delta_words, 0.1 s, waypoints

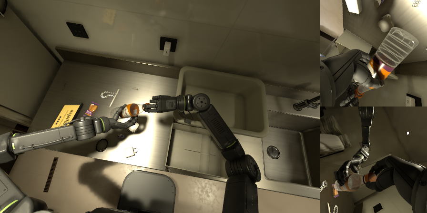R -21 577 234, -78 58 25, -62 -67 -40, 23, tips 13 20 104, 20 55 105, 5 55 105, -8 36 47, -18 36 43. L -109 656 243, 55 10 83, -54 -72 44, 51, tips 14 -7 105, 18 -70 105, 4 -70 105, -10 -70 103, -24 -67 92. Base. Camera 1666, 4 92 38, 100 -5 0

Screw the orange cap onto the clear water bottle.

R left 3 down 3 tipnear 6 ccw 6 tipright 3 close 14t502524492i498489496m500490496r500499500l500500500 L up 1 tipnear 1 close 14t499484499i500509499m499504499r499501500l500498500 B500500500
